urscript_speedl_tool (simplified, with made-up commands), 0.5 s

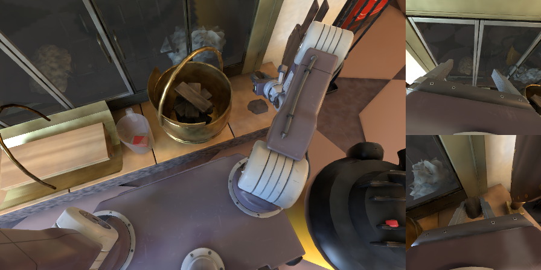R 235 747 605, -14 55 82, 99 3 15, 38. L -478 322 296, -31 47 83, 95 17 26, 110. Camera 855, 0 91 41, 100 0 0

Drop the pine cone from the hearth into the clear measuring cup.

right: speedl(in_tool([0.188, -0.127, -0.107, 0.59, -0.04, -0.30]), a=5)
right: rq_move(190)
left: speedl(in_tool([0.000, 0.000, 0.000, 0.00, 0.00, 0.00]), a=5)
left: rq_move(0)
